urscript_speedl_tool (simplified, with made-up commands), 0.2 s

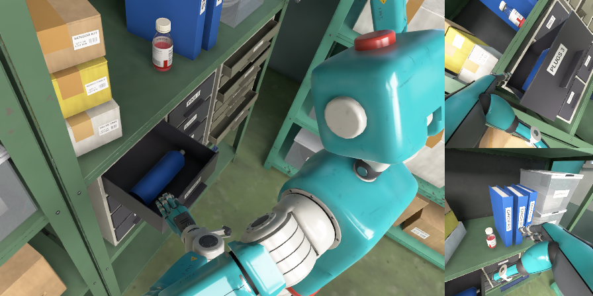R 189 326 642, -73 67 -14, -18 0 98, 63, tips 10 -8 81, 14 69 82, 3 70 83, -8 70 80, -19 69 68. L 13 730 330, -19 92 33, 52 38 -76, 63, tips 10 25 70, 14 -87 72, 2 -88 71, -8 -88 68, -21 -83 54. Camera 1782, 13 80 59, 99 -16 0

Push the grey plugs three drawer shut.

right: speedl(in_tool([0.001, -0.001, 0.002, 0.00, 0.00, 0.00]), a=5)
right: rq_move(0)
right: set_thumb([0.000, 0.000, 0.000])
right: set_index([0.000, 0.000, 0.000])
right: set_middle([0.000, 0.000, 0.000])
right: set_ring([0.000, 0.000, 0.000])
right: set_little([0.000, 0.000, 0.000])
left: speedl(in_tool([0.059, 0.147, 0.057, 0.28, 0.13, 0.28]), a=5)
left: rq_move(0)
left: set_thumb([0.000, 0.000, 0.000])
left: set_index([0.000, 0.000, 0.000])
left: set_middle([0.000, 0.000, 0.000])
left: set_ring([0.000, 0.000, 0.000])
left: set_little([0.000, 0.000, 0.000])
